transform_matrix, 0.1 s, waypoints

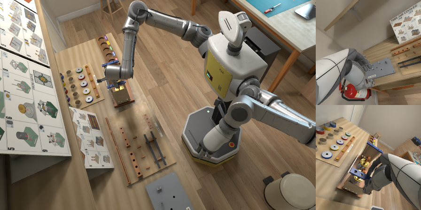R 648 -293 1060, 4 7 -100, -18 -98 -8, 4, tips 17 36 122, 21 64 123, 7 48 68, -11 47 60. L 426 361 1255, 0 0 -100, -96 -26 0, 35, tips 14 -25 134, 26 -77 136, 7 -77 135, -11 -43 71. Base. Camera 659 554 2061, -15 -50 -85, -90 42 -8
right matrix: 0.982 -0.182 0.045 0.648 -0.185 -0.980 0.073 -0.293 0.031 -0.080 -0.996 1.060; gripper: 0.004; thumb: 0.017 0.036 0.122; index: 0.021 0.064 0.123; middle: 0.007 0.048 0.068; ring: -0.011 0.047 0.060
left matrix: 0.265 -0.964 0.003 0.426 -0.964 -0.265 -0.004 0.361 0.005 -0.002 -1.000 1.255; gripper: 0.035; thumb: 0.014 -0.025 0.134; index: 0.026 -0.077 0.136; middle: 0.007 -0.077 0.135; ring: -0.011 -0.043 0.071
base: 0.000 0.000 0.000

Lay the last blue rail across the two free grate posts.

right matrix: 0.983 -0.180 0.042 0.646 -0.182 -0.981 0.071 -0.293 0.029 -0.077 -0.997 1.048; gripper: 0.000; thumb: 0.024 0.059 0.112; index: 0.023 0.042 0.110
left matrix: 0.265 -0.964 0.003 0.426 -0.964 -0.265 -0.004 0.363 0.005 -0.002 -1.000 1.254; index: 0.026 -0.076 0.136
